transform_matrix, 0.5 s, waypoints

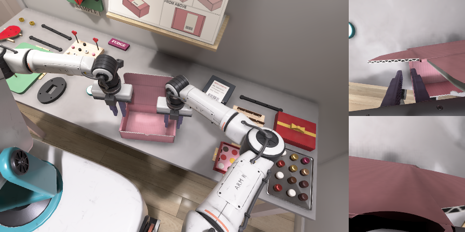R 477 -98 831, 0 0 -100, 26 -97 0, 39. L 424 110 882, 1 0 -100, 26 -97 0, 23. Base. Camera 90 -191 1601, 48 11 -87, 34 -94 7
right matrix: 0.966 0.258 -0.001 0.477 0.258 -0.966 0.004 -0.098 0.000 -0.004 -1.000 0.831; gripper: 0.039
left matrix: 0.965 0.261 0.010 0.424 0.261 -0.965 0.001 0.110 0.010 0.002 -1.000 0.882; gripper: 0.023
base: 0.000 0.000 0.000

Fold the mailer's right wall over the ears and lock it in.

right matrix: 0.967 0.255 0.013 0.479 0.255 -0.965 -0.060 -0.111 -0.003 0.062 -0.998 0.823; gripper: 0.013
left matrix: 0.966 0.260 0.001 0.423 0.260 -0.966 0.002 0.107 0.002 -0.002 -1.000 0.872; gripper: 0.024
